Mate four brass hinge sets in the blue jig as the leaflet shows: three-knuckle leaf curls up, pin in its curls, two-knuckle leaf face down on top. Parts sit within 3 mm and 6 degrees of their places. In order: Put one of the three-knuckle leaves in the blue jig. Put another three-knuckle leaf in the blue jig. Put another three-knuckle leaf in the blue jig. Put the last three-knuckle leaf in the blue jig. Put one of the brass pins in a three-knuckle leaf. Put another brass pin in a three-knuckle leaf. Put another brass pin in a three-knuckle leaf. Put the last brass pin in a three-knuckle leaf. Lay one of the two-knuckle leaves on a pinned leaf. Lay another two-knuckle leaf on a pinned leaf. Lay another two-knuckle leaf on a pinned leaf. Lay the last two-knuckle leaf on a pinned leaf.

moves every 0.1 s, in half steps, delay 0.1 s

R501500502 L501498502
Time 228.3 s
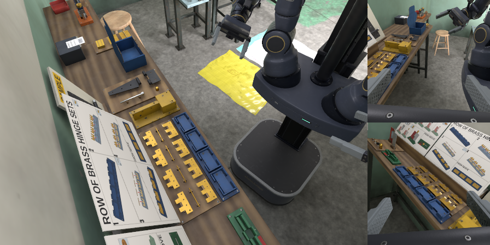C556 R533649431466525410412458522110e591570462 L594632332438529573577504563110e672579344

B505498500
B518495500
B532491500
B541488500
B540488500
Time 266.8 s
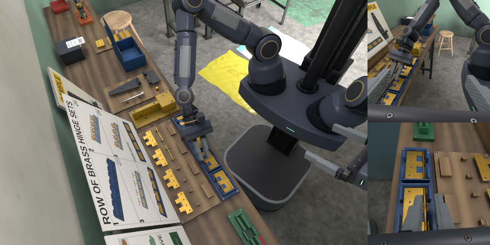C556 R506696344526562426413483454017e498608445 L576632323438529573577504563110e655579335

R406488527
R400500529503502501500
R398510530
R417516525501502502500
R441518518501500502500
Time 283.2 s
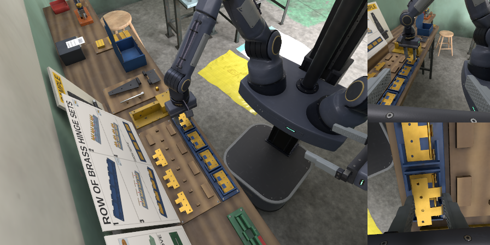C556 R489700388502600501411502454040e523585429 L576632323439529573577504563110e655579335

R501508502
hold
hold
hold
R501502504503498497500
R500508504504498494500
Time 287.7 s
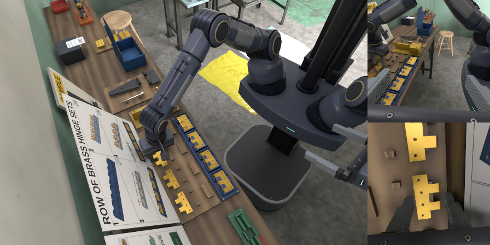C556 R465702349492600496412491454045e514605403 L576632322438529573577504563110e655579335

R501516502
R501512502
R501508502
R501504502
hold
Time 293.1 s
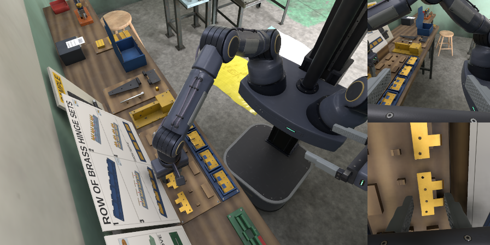C556 R476701327493600496412492454045e519611390 L576632322438529573577504563110e655579335

hold
hold
hold
R501506502498500501500
R499514503
R499516503497500499500
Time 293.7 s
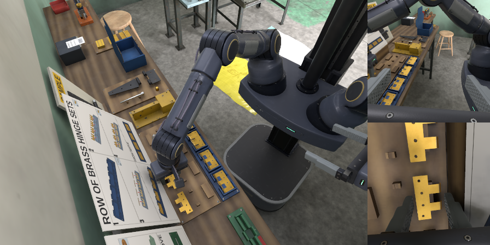C556 R476702327492600496412491454045e519612390 L576632322438529573577504563110e655579335

R499512503
R501506502
R501502502
R501500502
R501500502500500500492
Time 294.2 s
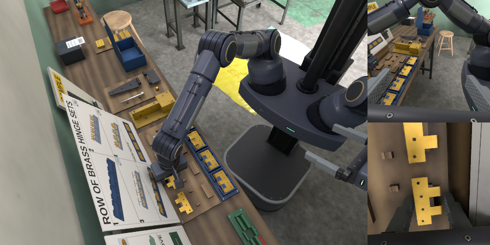C556 R476705327493600495412491454045e518613390 L576632322438529573577504563110e655579335

hold
hold
hold
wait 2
R501486504
R506474504
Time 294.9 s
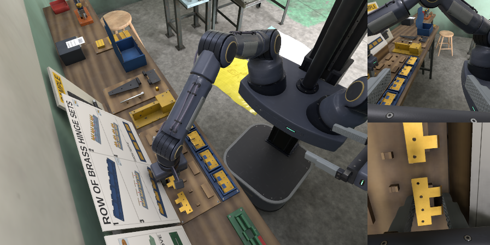C556 R476705327493600495412491454040e518612390 L576632322438529573577504563110e655579335

R519468512
R536470523501500497500
R558472536503500497500
R574478543504500494500e520450531
R582488546505500492500
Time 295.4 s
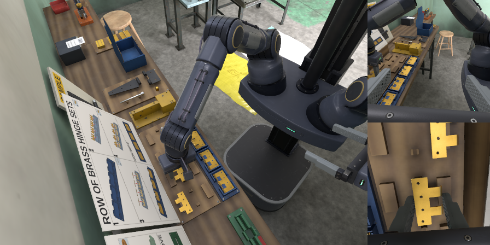C556 R485698332494600496411493454040e522604394 L576632322439529573577504563110e655579335

R584494547505500492500
R584502547505498492500
R581506544503500492500
R568512538503500492500
R549514528
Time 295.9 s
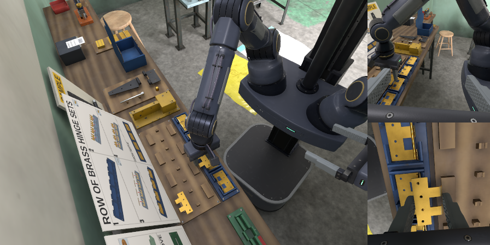C556 R506698343501600499411501454040e529593401 L576632322439529573577504563110e655579335

R527514515503500497500
R509512507
hold
hold
hold
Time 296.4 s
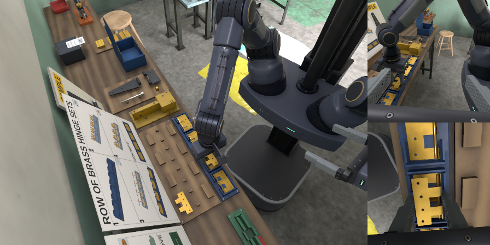C556 R511701346503600501411503454040e530592402 L576632322438529573577504563110e655579335

R501504502
R500508500501498497500
R499508503
R499506503
hold
R501502502500500500510
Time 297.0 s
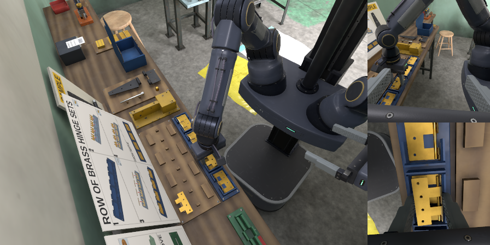C556 R511703346504600502412505453040e529593401 L576632322438529573577504563110e655579335

R501500502500500500505
hold
hold
hold
hold
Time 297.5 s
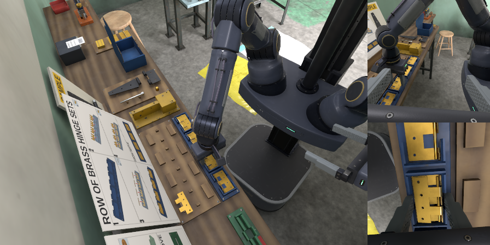C556 R511704346504600502412505453045e529593400 L576632322438529573577504563110e655579335

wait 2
R501488502
R499476498
R488468481
R476470460499500503500
R461478436498502505500
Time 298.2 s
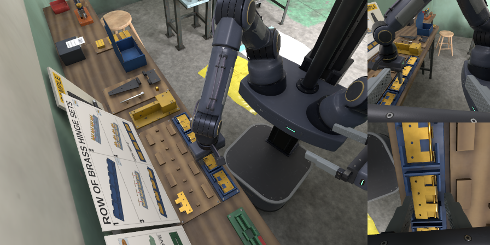C556 R508698341503600501412504453045e530593400 L576632323438529573577504563110e655579335

R450486419497502508500
R444496410495500508500e486560446
R446502407495500508500e484572442
R444510408495502508500
R446514414495502508500
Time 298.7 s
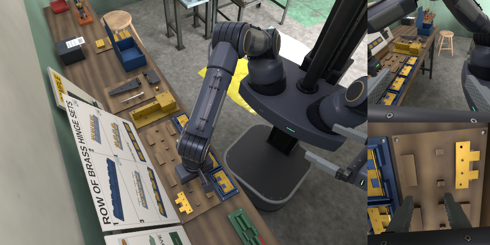C556 R496697320498600499411497454045e527605389 L576632322438529573577504563110e655579335

R456518429495500508500
R467518448
R481514473497500503500
R493510492
hold
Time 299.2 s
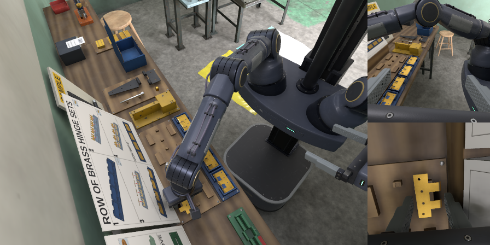C556 R487701306493600496411492454045e526626377 L576632322438529573577504563110e655579335

R501500504
hold
hold
R501506502
R501512502498500501500
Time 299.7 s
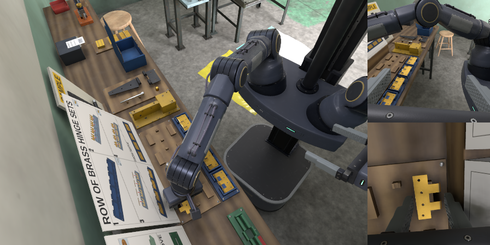C556 R487702306493600496411492454045e526626377 L576632322438529573577504563110e655579335

R501516502
R499512503
R499508503
hold
hold
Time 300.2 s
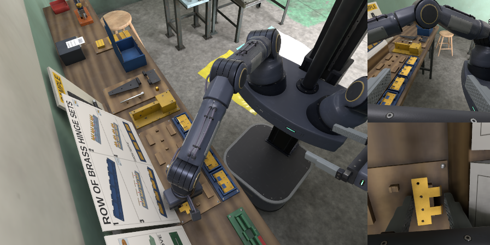C556 R487705306493600495411491454045e526627377 L576632322438529573577504563110e655579335

R501498504499500498492
hold
hold
R501498502
hold
hold
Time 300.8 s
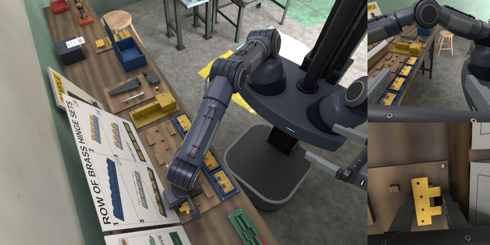C556 R487705306493600495411492454040e525627377 L576632322438529573577504563110e655579335

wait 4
R501502504
hold
hold
R501490504
R505478507
R520468514
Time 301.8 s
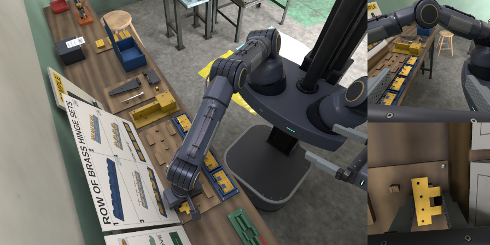C556 R487705306493600495411492454040e525627377 L576632322438529573577504563110e655579335

R538466522501500497500
R557470532503500497500
R574476543504500494500
R582484546503500492500
R585492545505500492500
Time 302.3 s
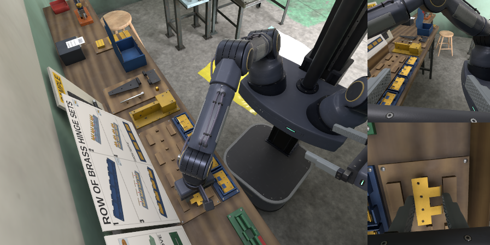C556 R498698312496600497411494454040e530612382 L576632322438529573577504563110e655579335

R585500545505500492500
R581504544506500493500
R568508538504502494500e512474515
R552514530502500495500
R526516518
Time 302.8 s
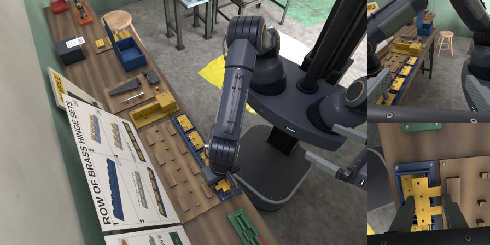C556 R521698323502600501411502455040e536599388 L576632322438529573577504563110e655579335

R508512505501500497500
R501506502
hold
hold
hold
hold
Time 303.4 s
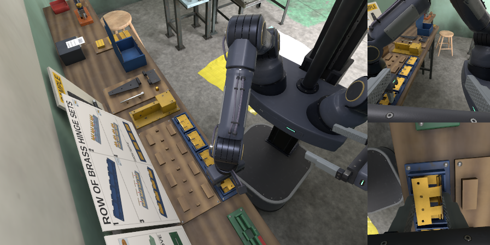C556 R523701324504600502411504455040e536600388 L576632322438529573577504563110e655579335

hold
hold
R499498503
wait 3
R499502503498500505500
R498506505497498508500
R500508504
R499506503
R499504503
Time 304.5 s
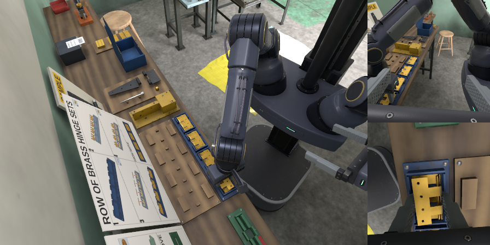C556 R522702324500600500411500454040e537599388 L576632322438529573577504563110e655579335

R501502504500500500505
hold
hold
R499498503
hold
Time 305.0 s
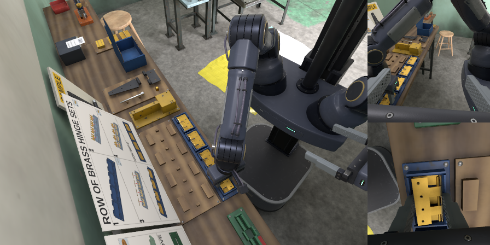C556 R522703324500600500411500454041e537600387 L576632322438529573577504563110e655579335

hold
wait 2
R501486502
R501470502
R501452504496500500500
R501442508491500499540
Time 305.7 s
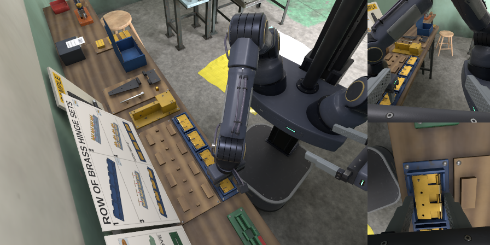C556 R522700324500600500411500454045e537598388 L576632322438529573577504563110e655579335

R506438515481498496540
R508436521473496495540
R511436528466496494540
R513438536465496492540
R517444540465496492540
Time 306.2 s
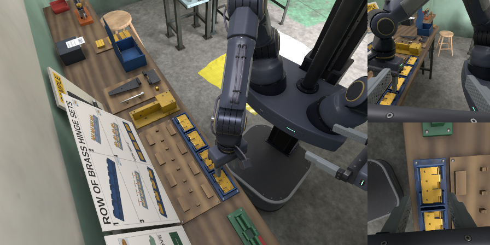C556 R524685328503598481412494452060e537586404 L576632322438529573577504563110e655579335

R519448544466496494536
R525454548466496494500
R530460551466496494500
R534464551465496492500
R538470550467494491500
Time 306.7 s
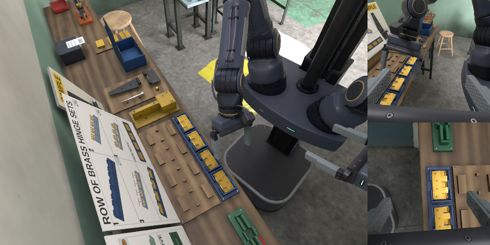C556 R530672339509587452413483453110e535577432 L576632322438529573577504563110e655579335

R539478547467494493500
R539486541470496494500
R532492528479498495500
R524496519486498497500
hold
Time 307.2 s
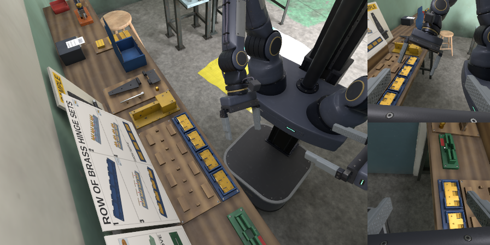C556 R539667350515570430414475456110e534577452 L576632323438529573577504563110e655579334

R504498505
hold
hold
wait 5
R501500502498500501500
hold
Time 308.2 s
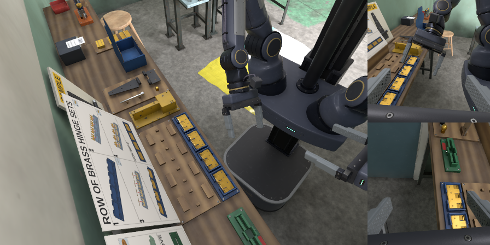C556 R541666351516568429414474456110e533578454 L576632322438529573577504563110e655579334

hold
hold
hold
hold
hold
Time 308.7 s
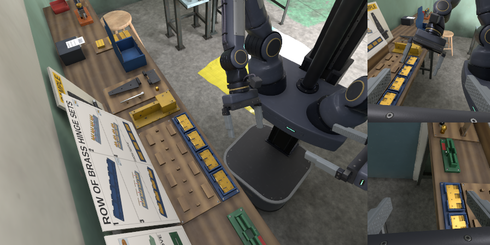C556 R541667351516568428414474456110e533578454 L576632322438529573577504563110e655579334

hold
hold
hold
hold
hold
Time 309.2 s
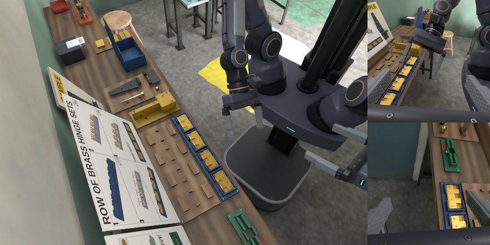C556 R541667351516568428414474456110e533578454 L576632322438529573577504563110e655579334

done
